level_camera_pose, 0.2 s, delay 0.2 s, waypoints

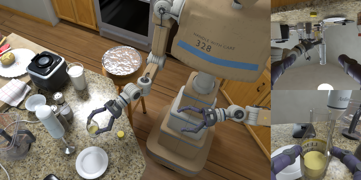R -183 880 426, -73 25 -64, -67 -5 74, 46, tips 0 -31 145, 0 31 146. L 213 870 456, -98 18 -5, 5 0 -100, 76, tips 0 47 146, 0 -46 147. Camera 1024, 0 81 58, 100 0 0
R454720356427525436433495574046t500500500i500500500 L553717364402518495505500400076t500500500i500500500

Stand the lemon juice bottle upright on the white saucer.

R458722345437526427424496564031t500535485i500452475 L553717364402517495505500400075
